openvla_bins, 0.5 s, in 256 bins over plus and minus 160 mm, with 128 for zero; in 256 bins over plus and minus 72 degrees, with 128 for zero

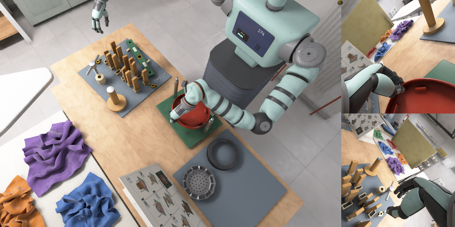R -300 -386 912, -4 39 92, -50 79 -36, 32, tips 13 17 105, 20 62 106, 5 62 105. L 23 23 930, 0 36 93, 77 -60 22, 0, tips 12 -35 104, 20 -43 105, 5 -45 105. Base. Camera 952, 4 -40 -92

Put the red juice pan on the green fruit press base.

128 128 128 128 128 128 101 128 128 128 128 128 128 128 128 128 127 136 146 128 126 126 0 128 128 128 128 128 128 128 128 128 128 128 128
